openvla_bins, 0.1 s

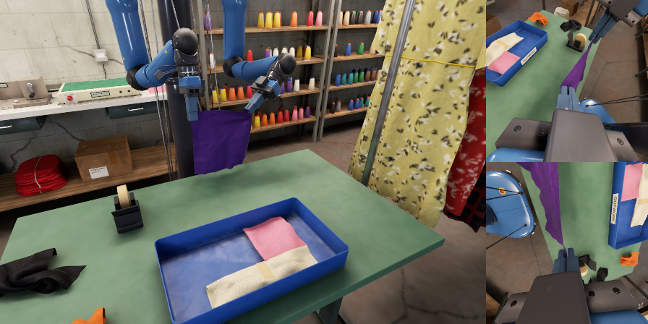R -162 -146 864, 4 96 28, 42 23 -88, 6. L 25 -185 941, -60 78 -18, -67 -36 64, 2. Base. Camera 548, -1 -87 -49

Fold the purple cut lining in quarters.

130 135 126 128 128 128 12 130 134 126 130 126 126 8 128 128 128
